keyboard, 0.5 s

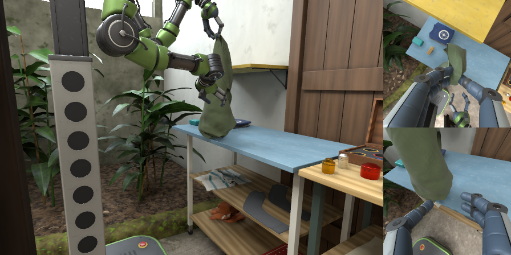R 107 71 1053, 40 61 68, 86 0 -51, 51, tips 0 -35 145, 12 34 146, -12 34 147. L 113 -249 1234, 25 91 35, 81 0 -58, 2, tips 0 22 143, 12 4 145, -12 3 145. Base. Camera 1073, 0 18 98, 100 0 0

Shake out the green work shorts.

L> x2
